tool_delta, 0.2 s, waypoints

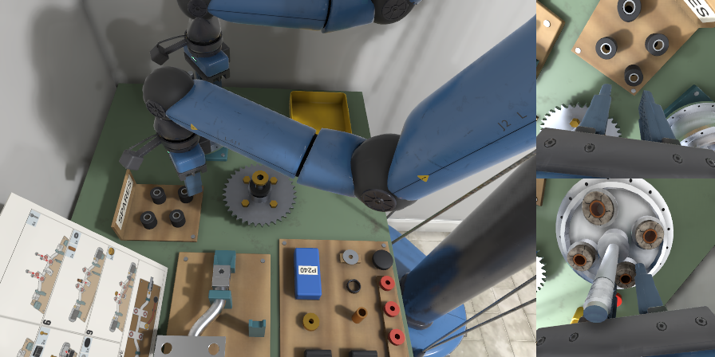R -104 562 595, 0 100 0, -59 -1 81, 27. L -130 596 398, -1 100 0, -46 -1 89, 38. Base. Camera 676, 3 83 56, 100 -4 0

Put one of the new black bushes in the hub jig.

R500500500500500500490 L513507524501499496500
